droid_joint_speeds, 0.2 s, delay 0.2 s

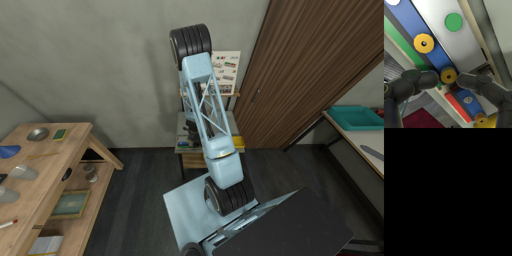R joints 2 42 -8 134 46 1 5, 510 -100 45, 5 -9 -99, 52 -85 11, 25, tips 0 -25 158, 30 123 158, 0 23 160, -30 123 159. Torso joints 611. Camera 9 172 936, 57 -27 -78, -43 -90 0

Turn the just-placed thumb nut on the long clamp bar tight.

[0.45, 0.00, 0.33, 0.02, -1.07, -0.06, -0.95, 0.84, 0.000, 0.000, 0.000, 0.000, 0.000, 0.000, 0.000, 0.000, 0.000, 0.000, 0.006, -0.006, 0.000]
